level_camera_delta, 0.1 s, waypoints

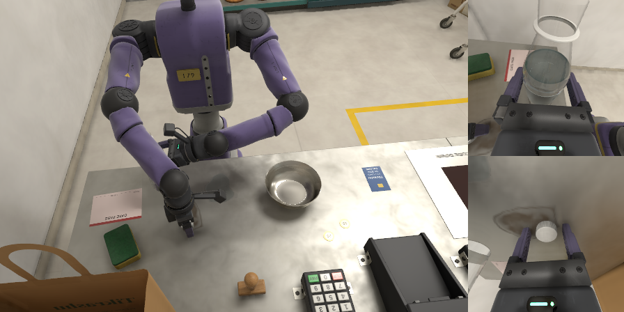R -160 751 408, 0 100 0, 32 0 -95, 52. L -247 650 549, -97 26 -2, -2 0 100, 68. Camera 766, -4 76 64, 100 5 0

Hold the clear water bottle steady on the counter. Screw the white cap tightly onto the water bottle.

R500500500499499500500 L498500500500500500500
